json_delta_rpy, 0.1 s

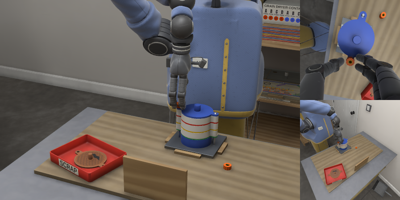R 541 -87 171, 1 0 -100, 100 -6 1, 31, tips 0 -28 177, 15 26 178, -15 26 178. Base. Camera 2094 103 874, -90 -17 -41, -18 98 -1

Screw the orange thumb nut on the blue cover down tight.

{}
